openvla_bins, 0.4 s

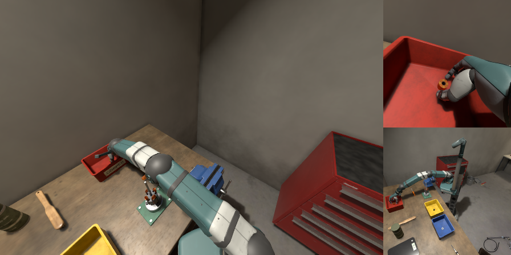R -510 201 815, -30 83 48, -51 -56 65, 24, tips 15 20 124, 15 74 126, 7 44 67. Base. Camera 1597, 0 -77 -64

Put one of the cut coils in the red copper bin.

128 112 115 128 128 128 57 128 130 128 128 126 128 128 128 129 128 128 128
